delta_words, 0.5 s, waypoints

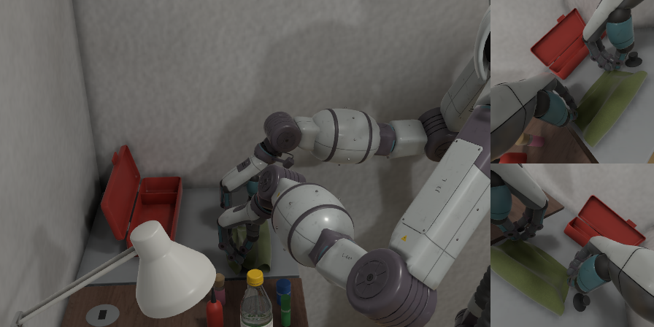R -45 996 1578, 1 100 0, -99 1 -12, 0, tips 21 52 152, 30 73 155, 5 65 155. L -47 997 1404, 0 100 -1, 92 0 -38, 0, tips 24 -58 151, 30 -76 153, 6 -55 152. Base. Camera 1043, -2 47 88, 100 4 0

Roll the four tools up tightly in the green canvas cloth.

R left 10 up 2 near 3 tipaway 0 open 30t500480501i500509500m501518500 L down 1 tipaway 0 open 1t500479490i499511497m501505497 B500500500
